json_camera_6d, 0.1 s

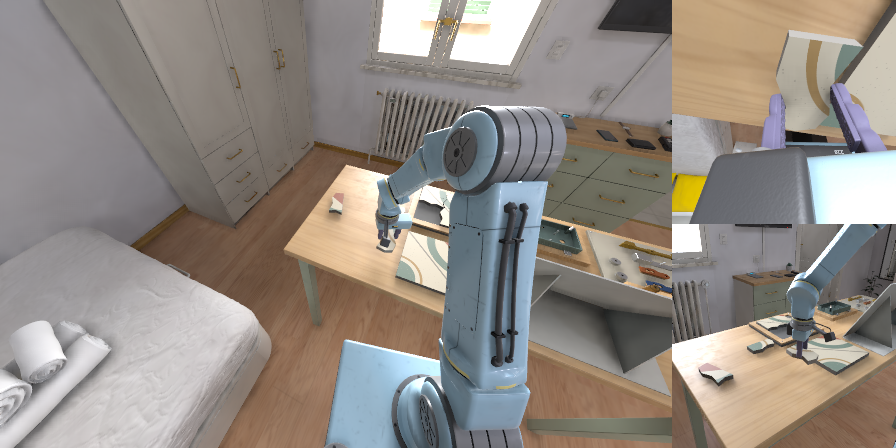R 152 38 744, -1 66 75, 100 -2 3, 42. Base. Camera 659, 0 -66 -75
{"arm": {"position": [0.152, 0.038, 0.744], "rotation": [-0.036, -0.753, 0.657, 0.999, -0.022, 0.029], "gripper": 0.042}, "base": [0.000, 0.000, 0.000]}

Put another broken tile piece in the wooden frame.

{"arm": {"position": [0.178, 0.023, 0.750], "rotation": [0.300, -0.718, 0.628, 0.954, 0.235, -0.187], "gripper": 0.033}, "base": [0.000, 0.000, 0.000]}
